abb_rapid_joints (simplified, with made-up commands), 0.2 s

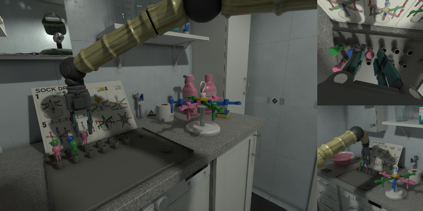R joints 104 1 46 53 131 67 54, 957 49 99, 1 0 -100, -28 -96 0, 32. Torso joints 753. Base. Camera 326 224 307, 71 -67 -22, -69 -72 -5
MoveAbsJ [104.4,1.0,45.7,53.1,130.6,66.8,53.9], v10, fine, tool0;
g_MoveTo 31.6;
Set_torso [752.5];
Set_base [0.0,0.0,0.0];

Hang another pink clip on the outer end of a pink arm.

MoveAbsJ [104.0,1.0,45.7,53.1,130.4,66.4,54.0], v50, fine, tool0;
Set_base [0.1,0.1,0.0];
